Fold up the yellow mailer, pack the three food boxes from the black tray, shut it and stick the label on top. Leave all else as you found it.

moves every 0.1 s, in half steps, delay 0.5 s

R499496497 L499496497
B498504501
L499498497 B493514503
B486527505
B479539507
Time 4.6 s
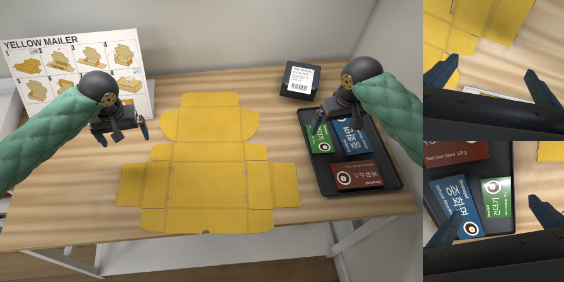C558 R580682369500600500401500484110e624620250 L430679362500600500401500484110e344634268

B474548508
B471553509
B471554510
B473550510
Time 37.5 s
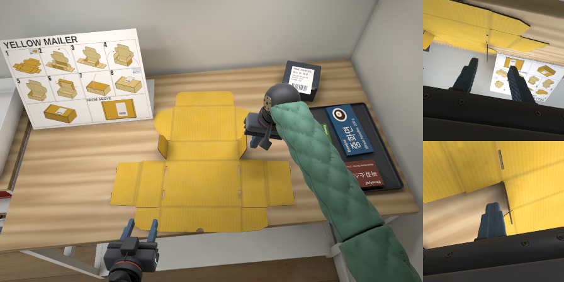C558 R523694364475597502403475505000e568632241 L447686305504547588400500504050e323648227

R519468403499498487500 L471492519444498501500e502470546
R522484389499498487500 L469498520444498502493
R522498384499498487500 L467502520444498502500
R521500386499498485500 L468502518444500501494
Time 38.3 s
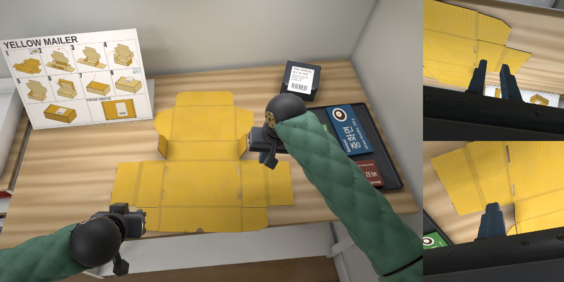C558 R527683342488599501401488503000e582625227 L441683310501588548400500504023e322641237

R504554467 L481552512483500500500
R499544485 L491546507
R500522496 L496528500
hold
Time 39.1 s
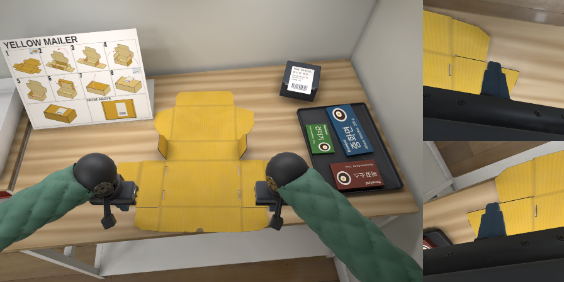C558 R532695315500600500400500503000e594618206 L431694317500600500400500503000e328638244

R501542498 L500542496
R501538498 L500540496
R499530497 L499530497
R499518497 L499520497
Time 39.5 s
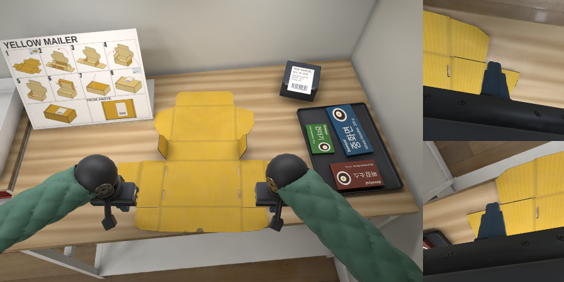C558 R533696314500600500400500503000e594618206 L431696317500600500400500503000e328638243

R499510497 L499510497
R499508497 L500510496
R498506499 L499508497
R496506499 L499508497
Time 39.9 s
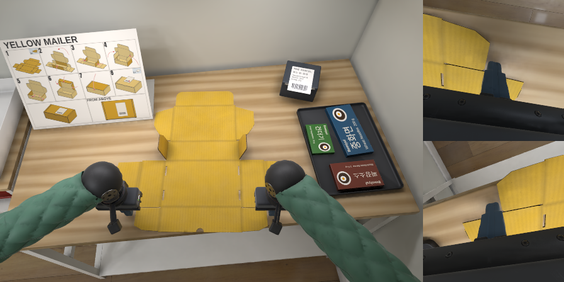C558 R533705314500600500400500502000e592621206 L432705317500600500400500502000e330641242

R490502498 L507504498e515496512
R482502497 L515504499
R479502499 L520502499500500500500
R484500498 L518500498
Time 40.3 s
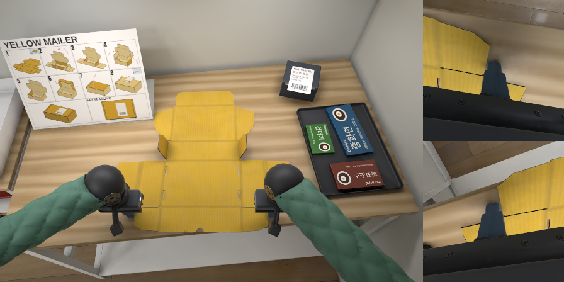C558 R533708314500600500400500502000e590623205 L432708317500600500400500502000e330641241

R484496498 L518498498
R484494498 L518494498
R484490498 L518490498
R484484496502500507500 L518486498501500492500
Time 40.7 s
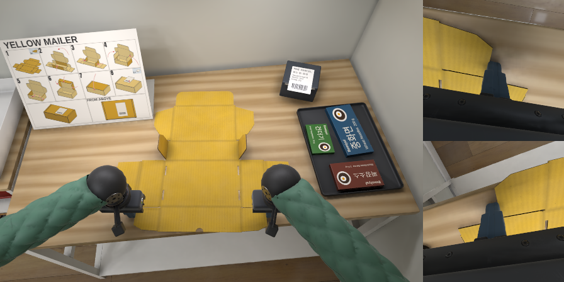C558 R532708314501600500400501502000e589624206 L432708317499600500400499502000e331641242

R482478496502500518500 L518478496502500484500
R481474495502500529500 L519472494500502470500
R477474493501500539500 L524470494499502461500
R484472496500500540500 L512474496500500460500
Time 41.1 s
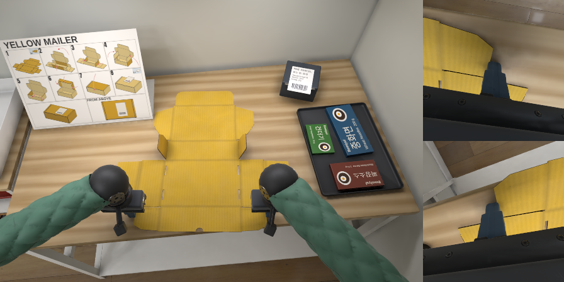C558 R531708315502600500400502502000e589624207 L433708317497600500400497502000e332641242

R484474498499500536500 L515474499501500462500
R479478499501500530500 L520478499501500468500
R470480500501500520500 L529480498501500481500
R462480499500500506500 L537480499
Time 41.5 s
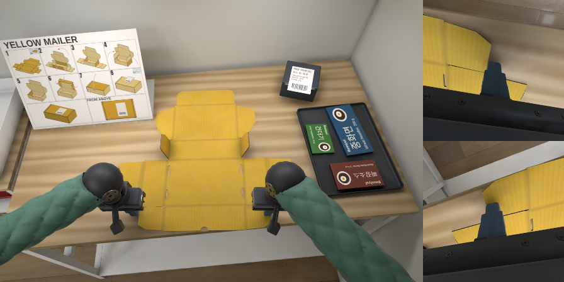C558 R529704315490600501400490502000e591623204 L435704317509600500400509502000e330642241

R454480498500500494500 L546480498500500506500
R447480499501500485500 L552482498499500515500e553488546
R439484498500500483500 L559486496500500517500e565486550
R435492497499500485500 L560492499501500515500e567490544
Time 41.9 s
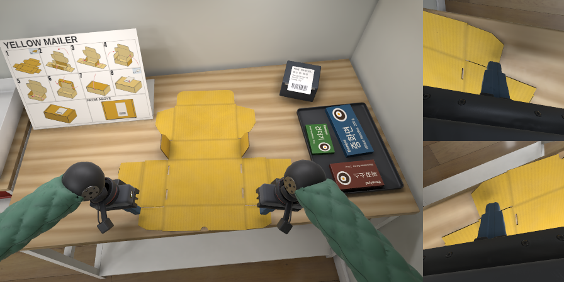C558 R526700315467594501406467502000e591623199 L439700316532595500405532502000e326645234

R437506496499500491500 L559506496501500509500e568498530
R446520497 L551520495e558502517
R460526498501500503500 L536526496501500498500
R471530498500500506500 L525528496500500494500
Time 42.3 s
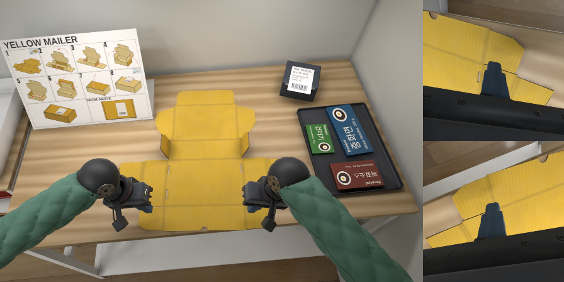C558 R516696315472596501404472502000e589625202 L449697316528596499404528502000e333645237

R484528498 L514528497500500494500
R491518497 L507518498
R501476498502500494500 L498478499500500504500
R507432498502500490500 L490434498500500511500
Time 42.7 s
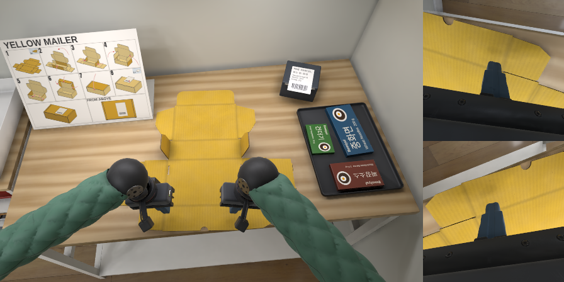C558 R504699315477597500403477502000e583631207 L460699316522597500403522502000e344644243

R523404500502500484500e526468527 L477404498500500517500
R535406503500500483500e526466529 L465408496504500518510
R536434528499500485500 L469434493515498516509
R531468559500500489500 L478468483527498514515
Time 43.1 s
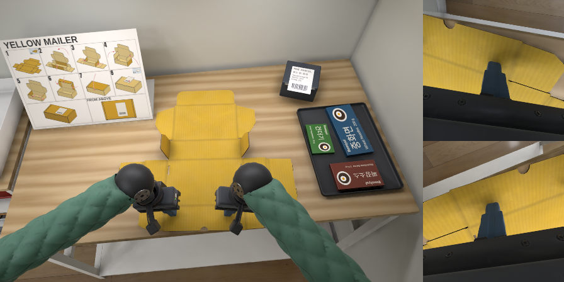C558 R501704315474597500403475502000e579634207 L463704316525597499403525502000e347646241

R527490576499500491500 L486490480534498513500
R528490579498500493500 L488492481536498511514e479498494
R529488581500500494500 L487494478538496512500e481498495
R530488580501500492500 L487496478538496512506
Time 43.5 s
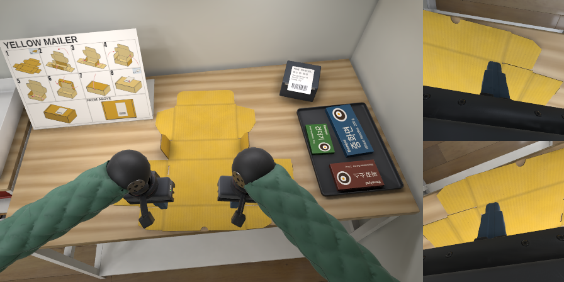C558 R507687316485599501401485502000e585628210 L458687316514599502401514502004e345641247

R530488580501500492500 L489498479538498508500
R530488580501500492500 L491498484539500504506
R528492579501500492500 L490500488538500501500
R526498578 L492500486539500499505
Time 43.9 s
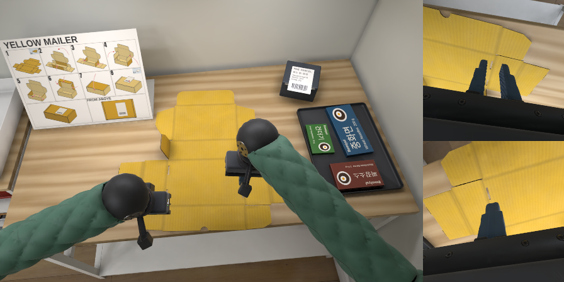C558 R513684332491600500400491502000e583627221 L456685313506597526400505503022e339641245

R523512570502500501500 L492502486539500499500e485508484
R518524556501500509500 L492502486540500500506e487506484
R513532539502500518500 L494502487540500500500e491508484
R505534527502500524500 L495500485539500499505e494510481
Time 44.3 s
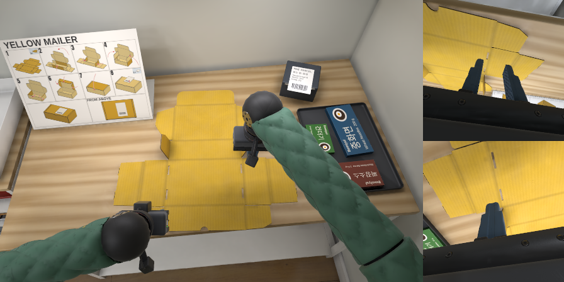C558 R519683346495600500400495502000e579626233 L454685310501588548400500502034e334642242

R501536515501500526500 L494502487539500499500e494512481
R497530509502500522500 L493502489537500499500e497510484
R497518503501500513500 L495502492525500501500
hold
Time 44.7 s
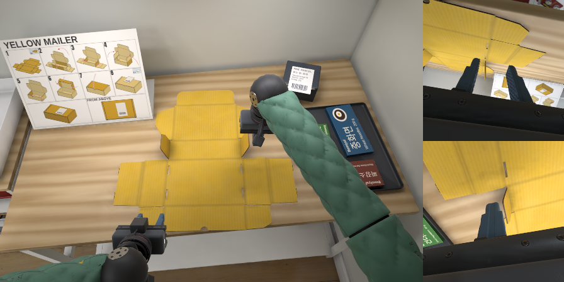C558 R524687362493600499400493502000e573627243 L452686307501569572400500502045e330644238

R500496500 L499496497
hold
hold
hold
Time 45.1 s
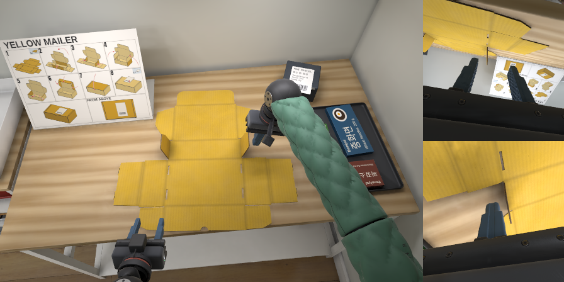C558 R525693366478598500402478502000e569630243 L451686305501551586400500502050e328646233

R475500504500500504500 L496496500490500498495
R452506510502498507500 L490498505481500499490
R433504507502498501500 L486498508477500500500
R431500502501498492500 L488498508475500499495
R430506498 L489496507475500499500e499486521
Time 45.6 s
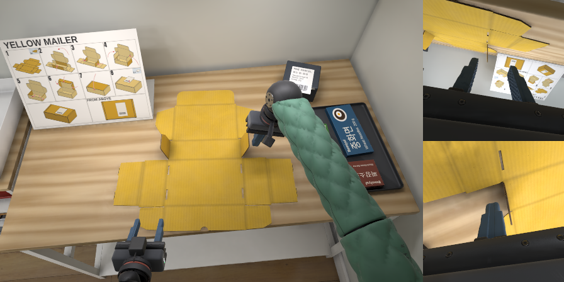C558 R525695366476597500403476502000e569631243 L451687305501547588400499502050e328646233

R439518497 L490496505475500499495e499484521
R455528496499500502500 L490496505477500500500e501486520
R469528497500500506500 L489496507477500500495e502488518
R482528497 L489496507477500500500e502488518
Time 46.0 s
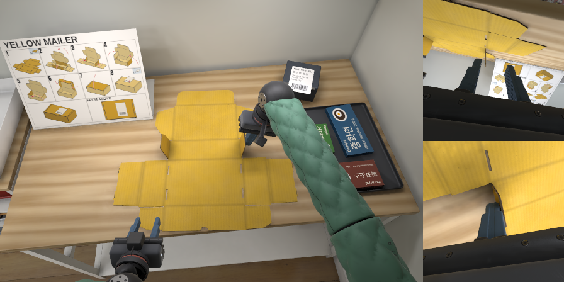C558 R519696367473596501404473501000e564633245 L450687306501554584400499502040e326645233

R491518497 L487496506475500499495e504488518
R503478497500500494500 L488496504475500499500
R514432497500500487500 L488496504474500501495
R532402499502500484500 L488496504474500501500
